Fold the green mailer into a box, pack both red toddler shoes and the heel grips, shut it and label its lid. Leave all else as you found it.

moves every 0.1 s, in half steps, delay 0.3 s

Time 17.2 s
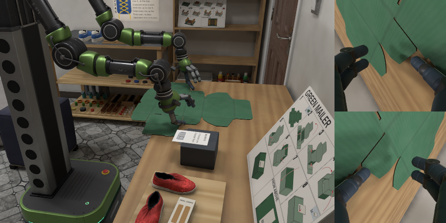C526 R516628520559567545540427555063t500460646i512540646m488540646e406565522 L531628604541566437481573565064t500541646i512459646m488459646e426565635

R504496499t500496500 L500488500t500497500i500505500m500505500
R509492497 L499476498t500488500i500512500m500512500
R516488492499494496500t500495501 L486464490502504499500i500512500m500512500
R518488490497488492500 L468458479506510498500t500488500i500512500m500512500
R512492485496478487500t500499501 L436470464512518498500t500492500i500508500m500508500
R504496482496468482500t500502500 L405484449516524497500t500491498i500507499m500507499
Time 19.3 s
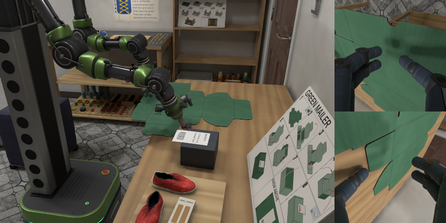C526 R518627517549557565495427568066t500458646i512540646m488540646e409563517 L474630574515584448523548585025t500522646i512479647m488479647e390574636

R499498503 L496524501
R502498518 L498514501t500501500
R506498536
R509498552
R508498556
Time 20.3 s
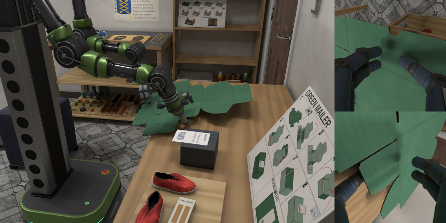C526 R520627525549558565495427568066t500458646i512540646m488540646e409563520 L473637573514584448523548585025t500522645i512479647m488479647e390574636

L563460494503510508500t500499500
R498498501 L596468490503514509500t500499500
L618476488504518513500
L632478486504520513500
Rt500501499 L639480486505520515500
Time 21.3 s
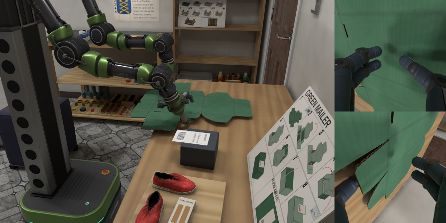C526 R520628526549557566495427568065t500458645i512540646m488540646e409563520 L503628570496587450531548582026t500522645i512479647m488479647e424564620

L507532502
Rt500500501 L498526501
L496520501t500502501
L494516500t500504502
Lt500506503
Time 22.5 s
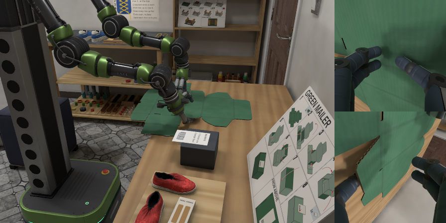C526 R520627526549557566495427568066t500457646i512540646m488540646e409563520 L513633570491587452534548581021t500517644i512479647m488479647e434558617

R503500501 Lt500517505
Lt500517505
Lt500518505
Lt500519504
Lt500519504
Rt500502499 Lt500520504
R500498500 Lt500521504
R500494500501500497500
R499488503503498497500t500501500 Lt500522504
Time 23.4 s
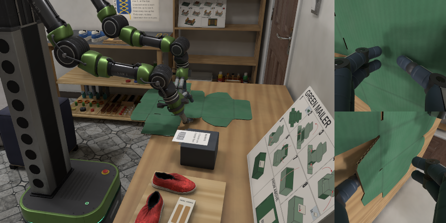C526 R520628526549557566495427568065t500458646i512540646m488540646e410563520 L512632569491587452534548581022t500519644i512479647m488479647e435558616

R496476508506498498500 Lt500523504
R496462514509496497500
R497456524509496497500 Lt500524504
R502454533509496497500
R507460546506496500500 Lt500525504
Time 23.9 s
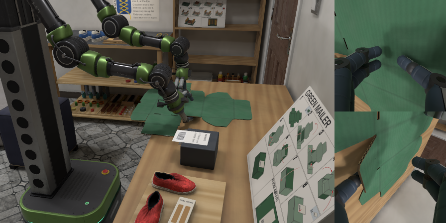C526 R520625527549555567493425566065t500458645i512540646m488540646e409564520 L512632569491587452534548581023t500519645i512479647m488479647e435558616

R512468555503498503500
R516480562498500507500 Lt500525504
R517494566494502508500 Lt500525504
R518506568490504509500 Lt500526504
R515520565489504510500
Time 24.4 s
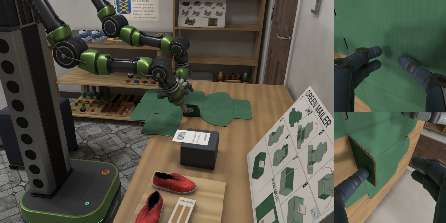C526 R521618535548553570493423563065t500458645i512540646m488540646e409564522 L512632569491587452534548581024t500520645i512479647m488479647e435558616

R514530561489504510500 Lt500527504
R513540553490504509500t500502501
R510540543492504507500
R508536531494504506500
R504526520t500499500 Lt500527504
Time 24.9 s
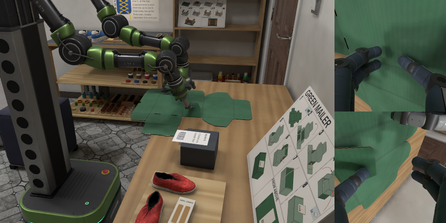C526 R524621546546560565499427568064t500459645i512540646m488540646e413562527 L512632569491587452534548581024t500521645i512479647m488479647e435558616

hold
R501504504
R499494496502500499500t500498500
R496484489503498497500t500497500 Lt500527503
R494470475507498496500
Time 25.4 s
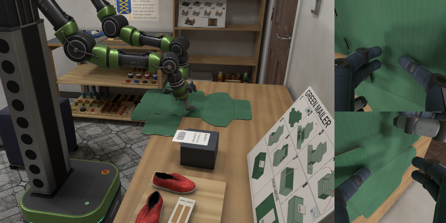C526 R525626550546563563502429570063t500460646i512540646m488540646e415561529 L512632569491587452534548581025t500521645i512479647m488479647e435558616

R492462463508496493500 Lt500528503
R490460451510496491500t500498500
R487468441511496490500
R485478435511494490500 Lt500528503
R480488433512496492500
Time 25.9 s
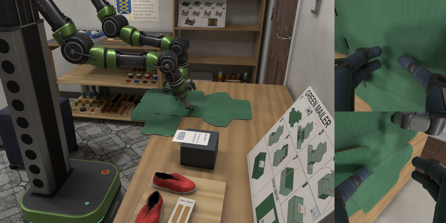C526 R523620545547559566499426568065t500458646i512540646m488540646e412562527 L512632569491587452534548581025t500521645i512479647m488479647e435558616

R470498434513500494500t500501500
R448506444515508499500 Lt500529503
R422506456516518505500
R398506471519528513500
R380504481520536517500
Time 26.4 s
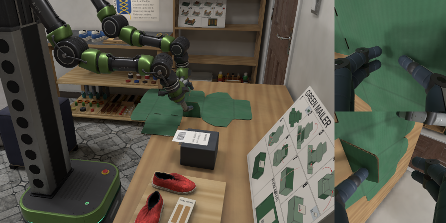C526 R519618533549551571494421561066t500457646i512540646m488540646e407565522 L512632569491587452534548581025t500521645i512479647m488479647e435558616

R371502486520538521500
R368502489520540523500 Lt500529503
R368500489520540523500
R368502489520540523500
R367508487520536521500 Lt500530503
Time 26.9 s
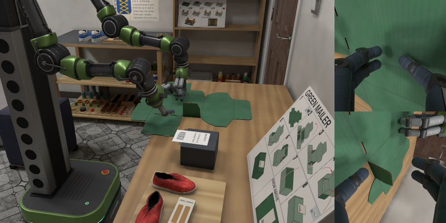C526 R497618528558549565515415550065t500458646i512540646m488540646e385572524 L512632569491587452534548581025t500522645i512479647m488479647e435558616

R370518484516530518500
R379536485513520513500
R395558488507512508500
R422570505
R451572531
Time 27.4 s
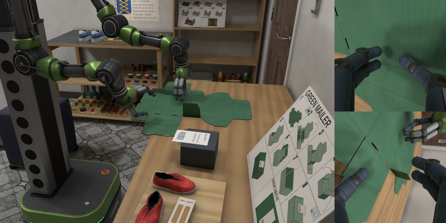C526 R472620525566549557536413534065t500458646i512540646m488540646e362574531 L512632569491587452534548581026t500522646i512479647m488479647e435558616

R480558561
R500538589
R512518608
R519506614
R520500605
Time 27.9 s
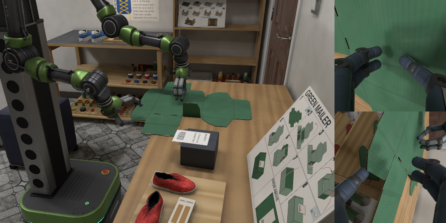C526 R462632531566550556538413532065t500458646i512540646m488540646e353573535 L512632569491587452534548581026t500522646i512479647m488479647e435558616

R516500587
R512500561 Lt500530502
R507500535
hold
hold
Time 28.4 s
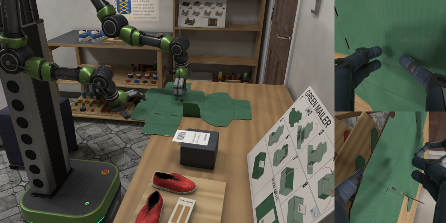C526 R465633549567550555538413533065t500458646i512540646m488540646e351573531 L512632569491587452534548581026t500522646i512479647m488479647e435558616

hold
hold
hold
Lt500529503
R505502503
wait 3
Lt500528503
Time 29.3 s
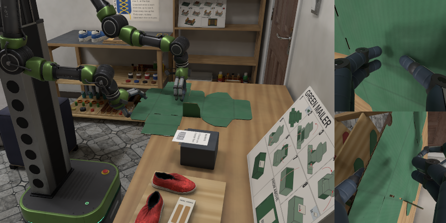C526 R466633551566550556538413532066t500458646i512540646m488540646e351573530 L512632568491587452534548581026t500523645i512479647m488479647e435558616

Rt500501499
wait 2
R503492503501502502500
R506482506499506503500
R510464511497514505500
R516450516496520506500t500500501 Lt500527503
R525438517494526508500
R533434517494530508500
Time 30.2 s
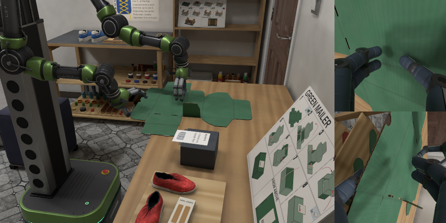C526 R466631552567551554540414532065t500458645i512540646m488540646e351573530 L512632569491587452534548581026t500523645i512479647m488479647e435558616

R543434515496532506500t500504500
R551440515497532505500t500505500
R560448510499532503500
R570456507499530503500t500508500
R577466504497530505500 Lt500526503
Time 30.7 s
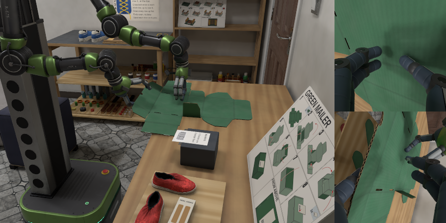C526 R471620554574555539549417526070t500453645i512540646m488540646e354573528 L512631569491587452534548581026t500523645i512479647m488479647e435557616

R583478502495528510500t500510500
R585492502495526516500t500511500
R584504500494522521500t500512500
R577514498494516521500t500511500
R570520496494512521500 Lt500525503
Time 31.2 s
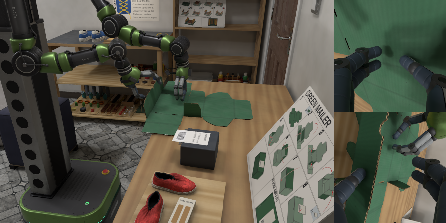C526 R484614554576560523558420518068t500455645i512540646m488540646e367574530 L513632569492587452534548581027t500523645i512479647m488479647e435557616

R559524495495508516500
R547524495496504514500t500504500
R535522497t500501500
R524518496t500499500
R518514498 Lt500524504
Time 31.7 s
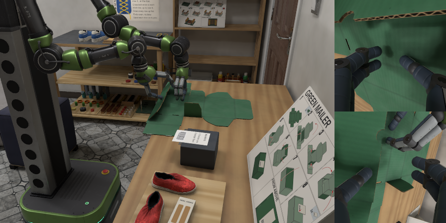C526 R496618553569570515569429515060t500464645i512540646m488540646e385572533 L513632569491587452534548581027t500523645i512479647m488479647e435557616

R514514498500500500500t500497500
Rt500496501 Lt500523503
R510512499t500495501 Lt500522503
Rt500494501
Rt500494502 Lt500521503
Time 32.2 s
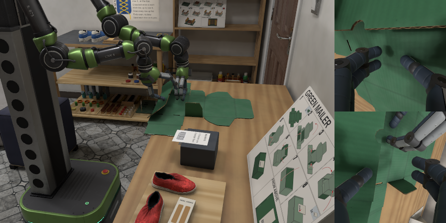C526 R498619553567573515571431515060t500463644i512540646m488540646e389571533 L513631569492587452535548581028t500524646i512479647m488479647e435557616

Rt500493502
Rt500492502 Lt500521502
Rt500491501 Lt500520502
Rt500491501
Rt500490501
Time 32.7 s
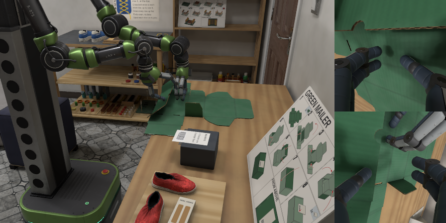C526 R498618553567573514571431515061t500462645i512540646m488540646e389571533 L513631569492587452535548581027t500524646i512479647m488479647e435557616

Rt500489501 Lt500520503
hold
Rt500488501 Lt500519503
hold
Rt500488501
Rt500487501
hold
Rt500487500
Rt500487500 Lt500518503
hold
Rt500486500
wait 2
Rt500486500 Lt500518502
hold
Lt500517502
Rt500485500
hold
Lt500517503
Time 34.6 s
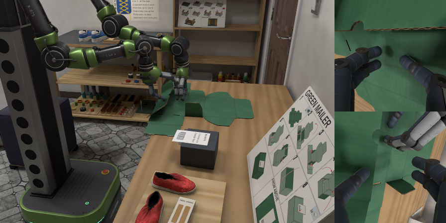C526 R499618553567573514571431515064t500459646i512540646m488540646e390571533 L513632569492587452535548581026t500523645i512479647m488479647e435557616

hold
Lt500517504
Rt500485499
hold
hold
Rt500487500
hold
Rt500488500
hold
Rt500489500
Rt500489501
Rt500490501
hold
hold
hold
Rt500490500
hold
hold
Rt500491501
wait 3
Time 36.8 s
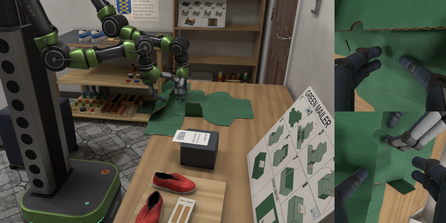C526 R499618553567573514571431515066t500457646i512540646m488540646e390571533 L513632569492587452535548581026t500522646i512479647m488479647e435557616

Rt500491500
hold
hold
hold
Rt500492500
hold
hold
Lt500517503
hold
hold
hold
hold
Rt500492501
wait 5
Lt500516503
hold
hold
hold
R503514497
R497508499501500496500
R487502500501500491500
R471492501502498487500
R455484504503494482500t500493500
R441478505505490477500
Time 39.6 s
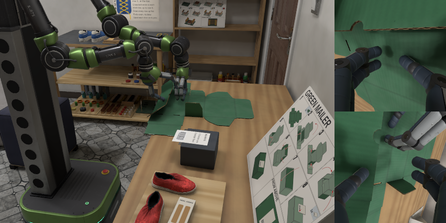C526 R498618553568572514571431514066t500457646i512540646m488540646e389571533 L513632569492587452534548581026t500522645i512479647m488479647e435557616

R432478504506486475500t500499499 Lt500518504
R426486499507482477500t500502499
R424494493507478477500t500503500
R428502486505476484500t500504500
R434508478504476488500t500505500
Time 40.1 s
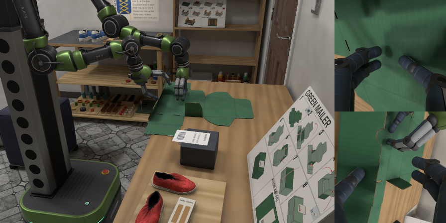C526 R488614554575562521560422516072t500451645i512540646m488540646e372574531 L513632569492587452534548581025t500522645i512479647m488479647e435558616

R448510475502478493500
R459512478501482497500t500503500
hold
hold
R495502497 Lt500518504
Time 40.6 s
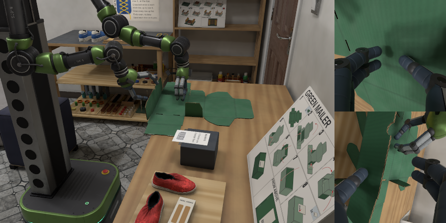C526 R477615550576556533551417522066t500457645i512540646m488540646e358573529 L513632569492587452534548581026t500522645i512479647m488479647e435558616

hold
Lt500519503
Lt500519503
hold
hold
R498500501
R497500499 Lt500519503
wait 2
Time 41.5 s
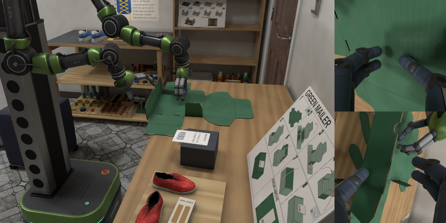C526 R475615549575556535551417523066t500458645i512540646m488540646e356573529 L513632569492587452534548581025t500522646i512479647m488479647e435557616

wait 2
R499502490497494499500 Lt500520503
R499504477497486499500
R498508456497474497500
R500510441496464495500
R500512429494456494500
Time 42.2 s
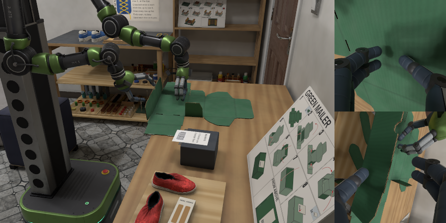C526 R475615549575556536550417524066t500458645i512540646m488540646e356573529 L513632569492587452534548581026t500522646i512479647m488479647e435557616

R502510423493454492500
R512508429494458494500
R525506441494464496500
R546502460495472497500
R560498478496474499500
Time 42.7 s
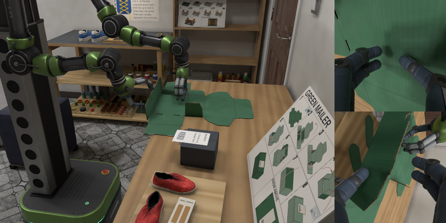C526 R474617537566554552539416538066t500458645i512540646m488540646e361574531 L513632569492587452534548581026t500522646i512479647m488479647e435557616

R567496499496474499500
R568496515494470502500
R564496534491466503500
R555496547487464506500
R541496560485462507500t500502500
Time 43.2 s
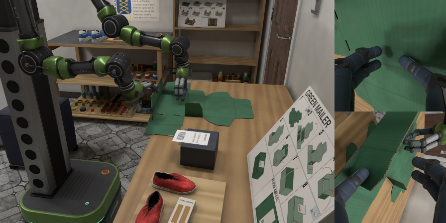C526 R483618532555555563530417547066t500457646i512540646m488540646e376573527 L513632569492587452534548581026t500522646i512479647m488479647e435558616

R526496567484460508500
R509498571481460506500
R492500572481460506500t500503500
R479502570483466506500
R468506568485472505500
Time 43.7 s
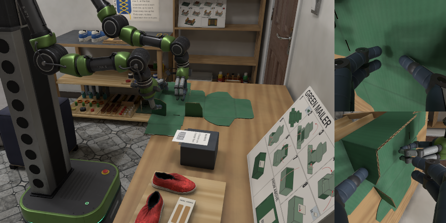C526 R491617541537562569520422560067t500457646i512540646m488540646e390571526 L513632569492587452534548581026t500522645i512479647m488479647e435558616

R459510560488480502500
R452514554492486503500t500502500
R456516540
R465514528t500501500
R478508516500498500500
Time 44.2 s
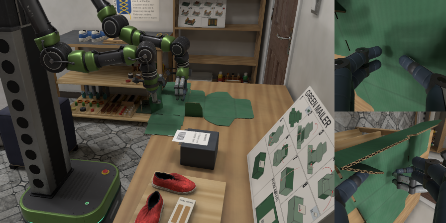C526 R487618553521571567509430571065t500459645i512540646m488540646e389571530 L513632569492587452534548581026t500522645i512479647m488479647e435558616

hold
R500500500t500499500 Lt500520503
R513496494
R527490480502502499500
R538486469504504499500
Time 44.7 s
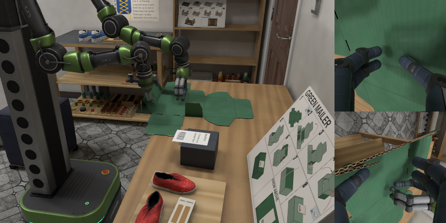C526 R481620558519572567507431572064t500459645i512540646m488540646e386572530 L513632569492587452534548581026t500522645i512479647m488479647e435558616

R543484457506512498500t500499500
R540486449510518499500
R533486441512524498500t500498500
R523488436515530495500t500499500
R509490432517534494500
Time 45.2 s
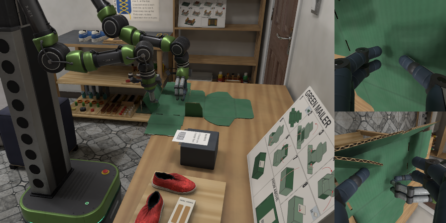C526 R487618553522570568509429570064t500459645i512540646m488540646e391571529 L513632569492587452534548581026t500522645i512479647m488479647e435558616

R499494433518536492500
R492496444516534492500
R490498457513526494500
R492500475508518497500
Lt500520503
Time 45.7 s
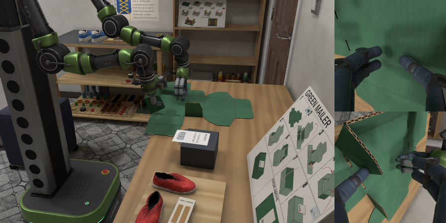C526 R490616541537562569520422559065t500458645i512540646m488540646e387572526 L513632569492587452534548581026t500522645i512479647m488479647e435558616

hold
R499500498
R500500500
hold
R500496500t500504500i500496500m500496500
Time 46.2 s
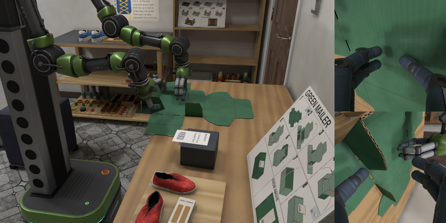C526 R489616536545558568524419554065t500458645i512540646m488540646e384572526 L513632569492587452534548581026t500522645i512479647m488479647e435558616

R501482496t500512500i500488500m500488500 L488516502
R503466491498498501500t500512500i500488500m500488500 L488510502
R514450485492496501500t500512500i500488500m500488500 L487500500496498501500
R528446482484494503500t500508500 L488492496492496501500
R550462486473490507500t500509498i500494499m500494499 L491492486484492495500
R569482492463486510500t500503500i500497500m500497500 L492494477476488491500t500514502
